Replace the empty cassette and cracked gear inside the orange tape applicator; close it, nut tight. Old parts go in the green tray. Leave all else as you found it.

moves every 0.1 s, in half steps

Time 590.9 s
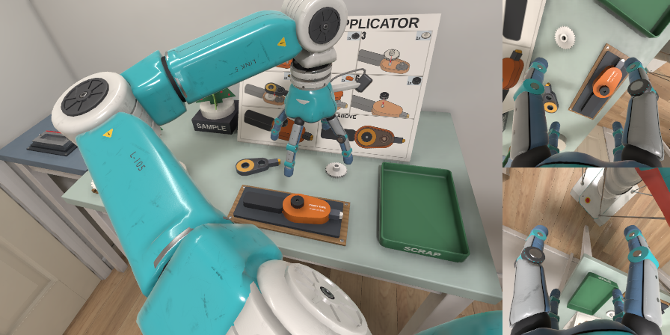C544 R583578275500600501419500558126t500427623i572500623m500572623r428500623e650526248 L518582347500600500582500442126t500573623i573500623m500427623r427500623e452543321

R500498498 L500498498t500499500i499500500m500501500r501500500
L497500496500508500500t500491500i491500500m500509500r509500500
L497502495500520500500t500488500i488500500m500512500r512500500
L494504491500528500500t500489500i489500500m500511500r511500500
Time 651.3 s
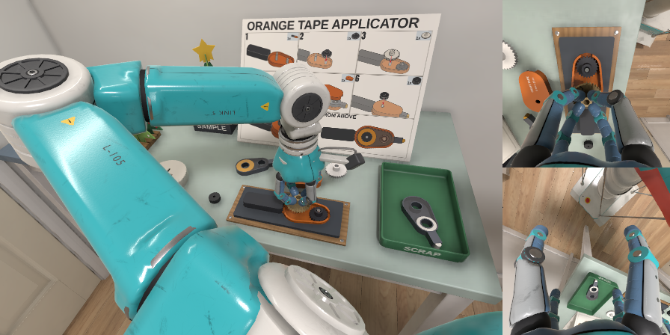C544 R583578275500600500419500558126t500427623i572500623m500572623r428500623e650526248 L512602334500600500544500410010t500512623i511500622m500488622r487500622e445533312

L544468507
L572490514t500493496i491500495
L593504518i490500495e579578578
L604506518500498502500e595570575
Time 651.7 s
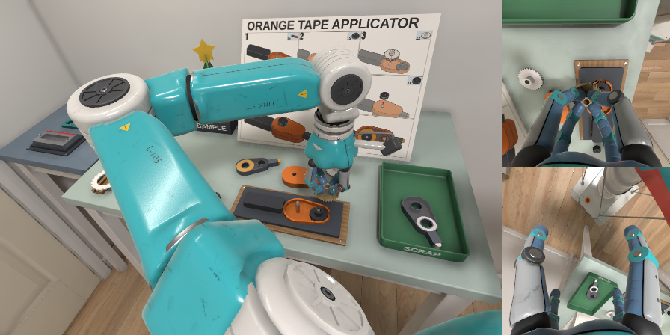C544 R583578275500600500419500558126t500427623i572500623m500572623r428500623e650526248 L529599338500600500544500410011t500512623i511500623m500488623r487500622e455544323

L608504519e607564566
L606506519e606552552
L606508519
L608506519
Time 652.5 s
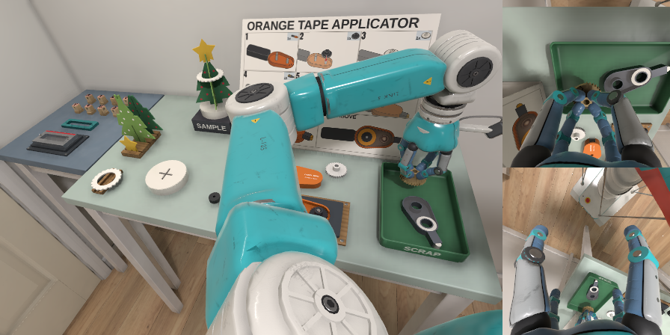C544 R583578275500600500419500558126t500427623i572500623m500572623r428500623e650526247 L570602345499600500544500410010t500512623i511500622m500488622r487500622e498559338

L523500503t500492496i490500495m500511494r509500496
L506498501t500493496i491500495
hold
hold
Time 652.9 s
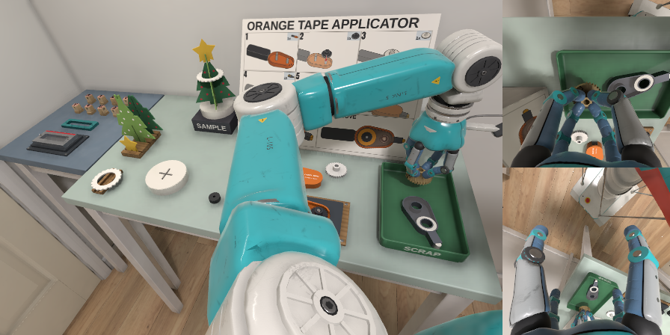C544 R583578275500600500419500558126t500427623i572500623m500572623r428500623e650526248 L573602346500600500544500410010t500512623i511500622m500488622r487500622e502559338

hold
L500506498
L500516498
L500528498
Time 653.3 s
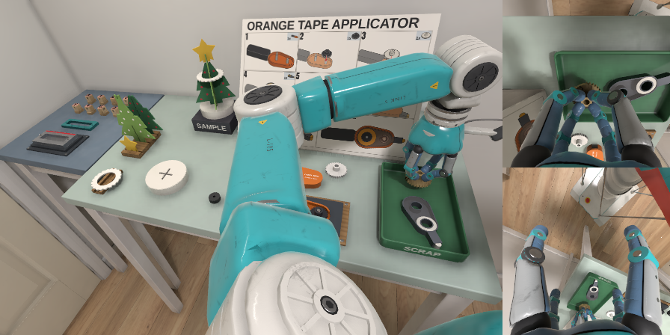C544 R583578275500600500419500558126t500427623i572500623m500572623r428500623e650526248 L573604346500600500544500410010t500512623i511500622m500488622r487500622e501560338

L500530498
L500524498
L500514498t500494497i493500497m500508496r507500497
L498506498t500498499i498500499m500503499r502500499
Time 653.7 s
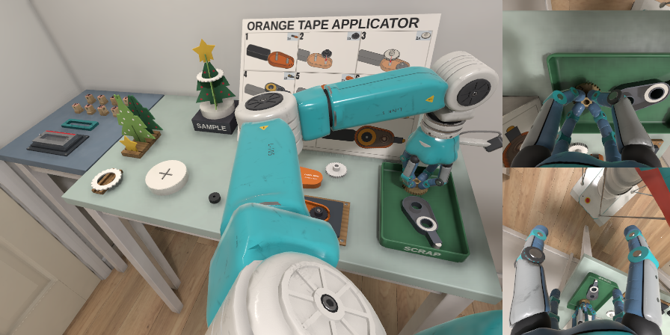C544 R583578275500600500419500558126t500427623i572500623m500572623r428500623e650526248 L573610346500600500544500410011t500512623i512500623m500488622r487500622e501563338

Lt500501500i501500500m500499500r499500500
Lt500502500i502500500m500498500r498500500
Lt500503500i503500500m500497500r497500500
L500498500t500504500i503500500m500496500r496500500
Li503500500m500497500r497500500
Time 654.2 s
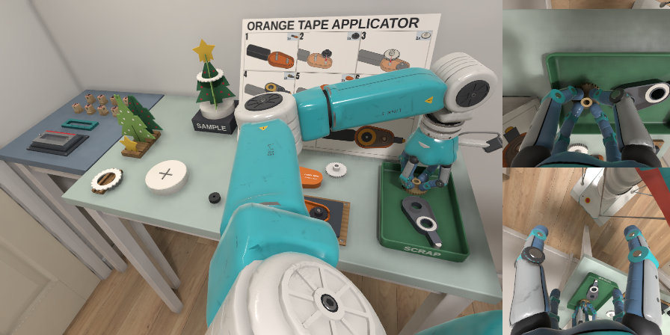C544 R583578275500600500419500558126t500427623i572500623m500572623r428500623e650526248 L573610346500600500544500410016t500515623i514500623m500485623r485500622e501563338

Li503500500
L500494498t500501500m500498500
L500482498t500501500i502500500
L498466498t500501500
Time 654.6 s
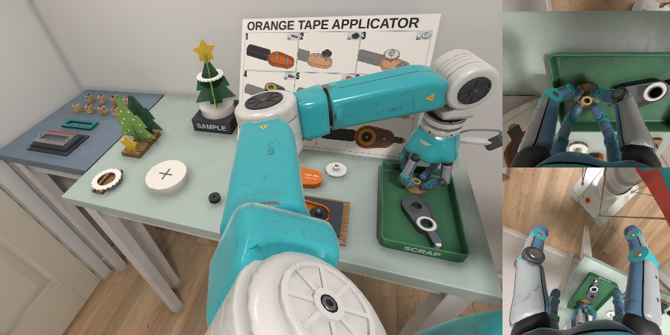C544 R583578275500600500419500558126t500427623i572500623m500572623r428500623e650526248 L573609346500600500544500410022t500518623i517500623m500482623r482500622e501562338

L487458505
L470460512t500503500i503500500m500498500r497500500
L444474526
L421488534
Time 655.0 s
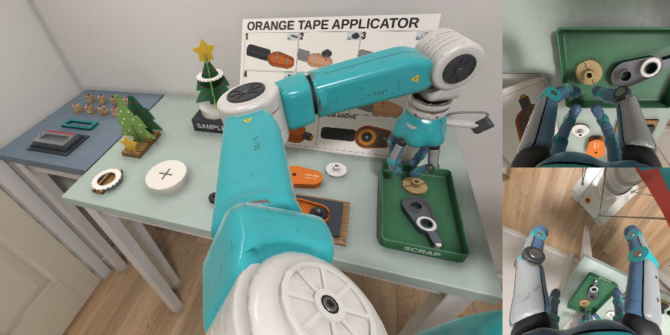C544 R583578275500600500419500558126t500427623i572500623m500572623r428500623e650526248 L564602350500600500544500410027t500521623i520500623m500480623r480500622e495558338

L408498539
L406500541
L408500541
L414498538
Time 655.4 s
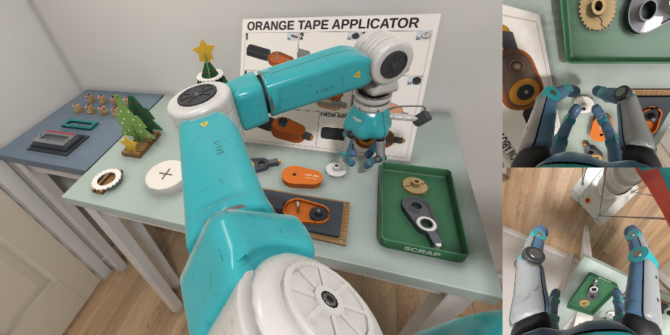C544 R583578275500600500419500558126t500427623i572500623m500572623r428500623e650526248 L545602359500600500544500410028t500521623i521500623m500480623r479500622e479555335

L434498528
L458498517
L479498508
hold
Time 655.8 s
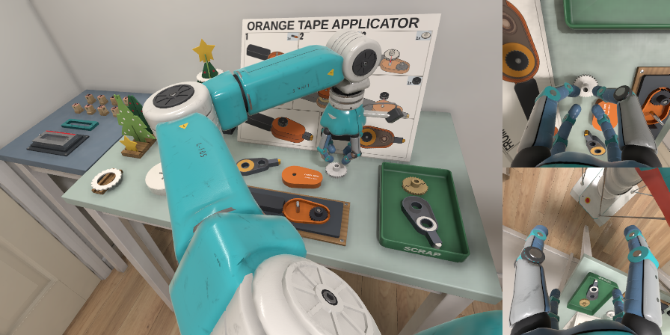C544 R583578275500600500419500558126t500427623i572500623m500572623r428500623e650526248 L537602363500600500544500410028t500521623i521500623m500480623r479500622e471553333

hold
hold
L500506500
L500516500
L498526500
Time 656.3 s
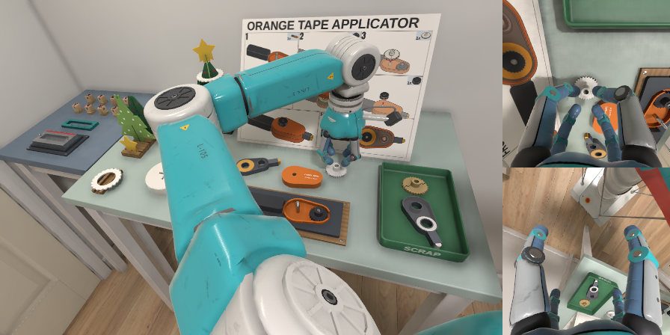C544 R583578275500600500419500558126t500427623i572500623m500572623r428500623e650526248 L537605363500600500544500410028t500521623i521500623m500480623r479500622e471554333

L498530500
L500528500
L500520498
L500508498
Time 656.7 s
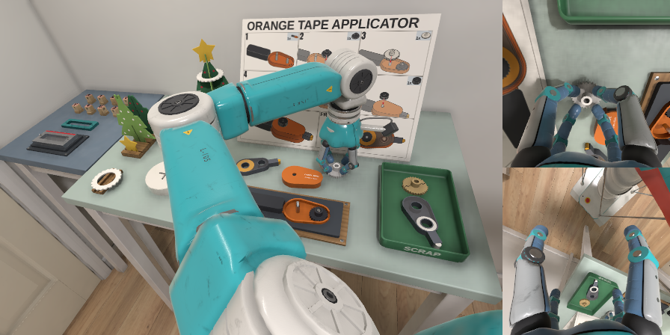C544 R583578275500600500419500558126t500427623i572500623m500572623r428500623e650526248 L537611363500600500544500410028t500521623i521500623m500480623r479500622e471557333

hold
hold
Lt500492500i493500500m500508500r507500500
Lt500497500i498500500m500502500r501500500
Lt500495498i492500497m500508497r507500497
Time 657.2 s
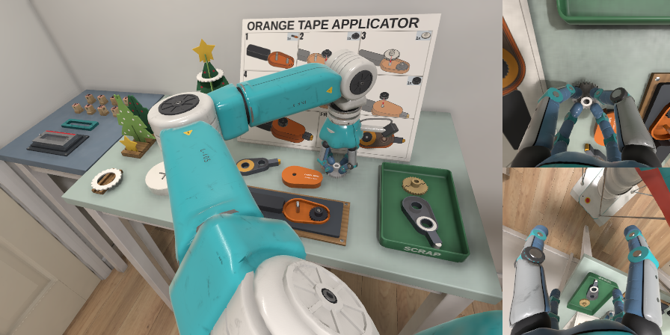C544 R583578275500600500419500558126t500427623i572500623m500572623r428500623e650526248 L537611363500600500544500410019t500517623i517500623m500484623r482500622e471557333

Lt500495500i496500500m500505500r504500500
Lt500497501m500503501r502500501
Lt500499501i498500502m500502502r501500502
Lt500503500i497500501m500498500r503500501
Lt500498499i499500499m500503498r501500499
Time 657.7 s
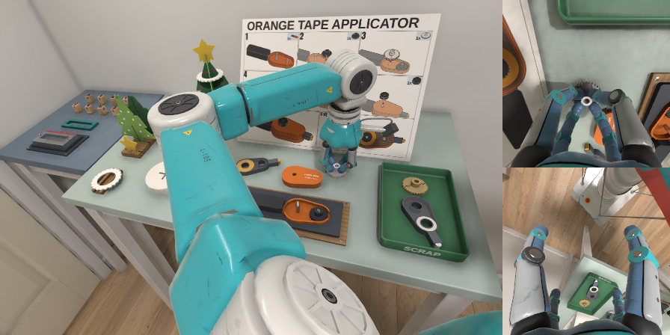C544 R583578275500600500419500558126t500427623i572500623m500572623r428500623e650526248 L537610363500600500544500410015t500515623i513500624m500486624r485500623e471557333

Lt500493497i493500496m500509495r507500496
Lt500488495i487500492m500515492r513500492
Lt500488494i485500491m500517491r515500491
Li486500492r515500492
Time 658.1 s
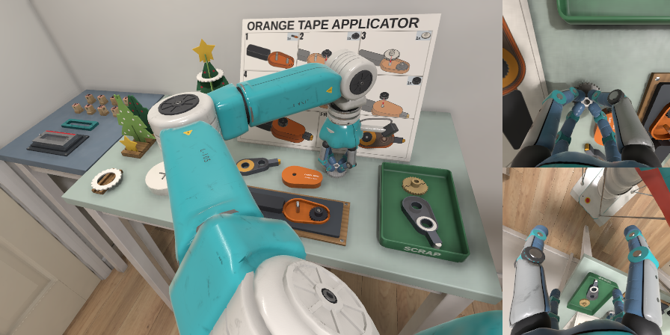C544 R583578275500600500419500558126t500427623i572500623m500572623r428500623e650526248 L537611363500600500544500410010t500512623i511500622m500488622r487500622e471557333

L500490498i487500493m500515492
L500474498r514500493
L495456495
L489444488
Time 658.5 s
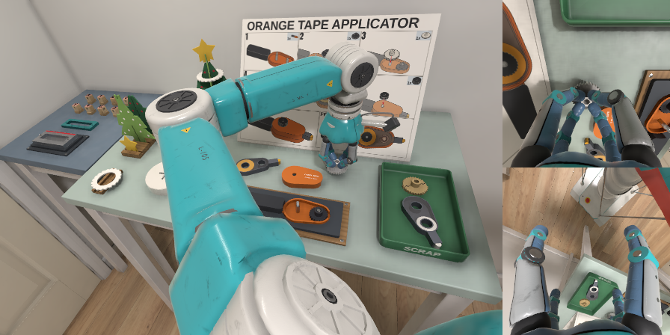C544 R583578275500600500419500558126t500427623i572500623m500572623r428500623e650526248 L537607363500600500544500410010t500512623i511500622m500489622r488500622e471555333

L474450471
L455468448
L439486431
L434494424
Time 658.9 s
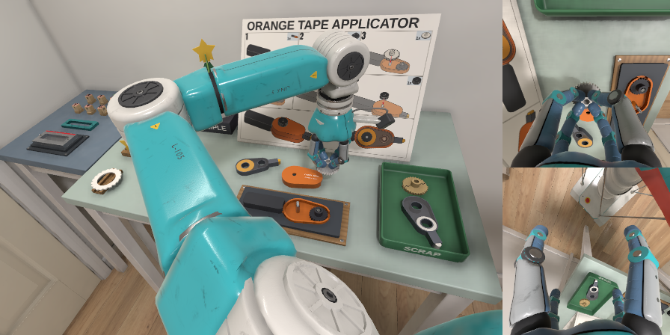C544 R583578275500600500419500558126t500427623i572500623m500572623r428500623e650526248 L528599353500600501544501410010t500512623i511500622m500489622r488500622e460548327

L433496422
L436496425
L446496435
L460498455
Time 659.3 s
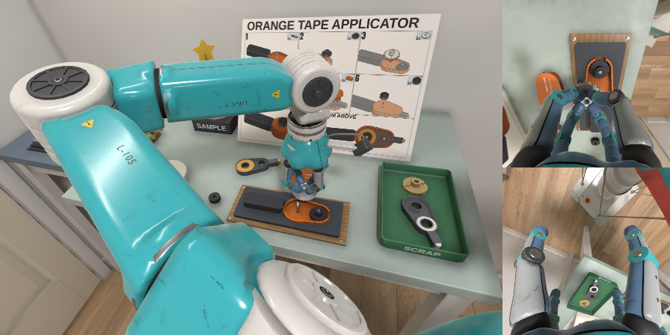C544 R583578275500600500419500558126t500427623i572500623m500572623r428500623e650526248 L516599339500600501544501410010t500512623i511500622m500489622r488500622e447535315

L479498476
L492498489
hold
hold
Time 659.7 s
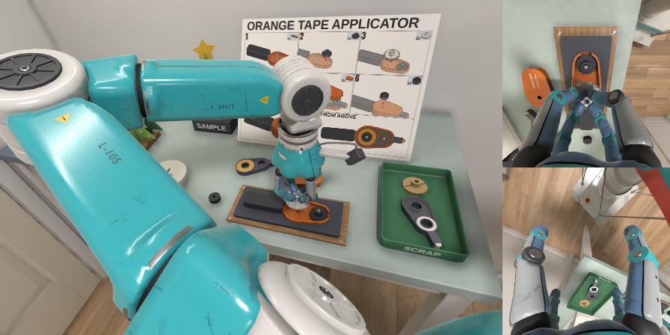C544 R583578275500600500419500558126t500427623i572500623m500572623r428500623e650526248 L512599334500600500544500410010t500512623i511500622m500489622r488500622e445531311

hold
L498504500500508500500
L498510500500514500500
L500520500500512500500
